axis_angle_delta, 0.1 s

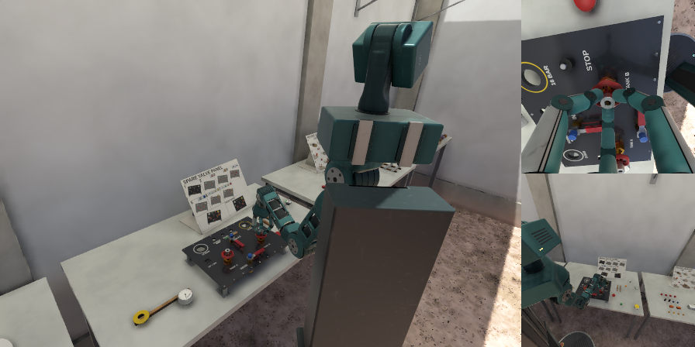R 494 212 128, 0 0 -100, -99 -13 0, 17, tips 0 -17 154, 14 8 153, -15 9 154. Base. Camera -559 230 899, 91 0 -42, 2 -100 4

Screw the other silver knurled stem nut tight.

position: -0.1 0.1 -0.1; rotation: 0.00 0.00 -1.00 26.0; gripper: 0.2; thumb: 0.0 0.4 -0.2; index: -0.2 -0.1 -0.1; middle: 0.5 -0.3 -0.2
base: 0.0 0.0 0.0
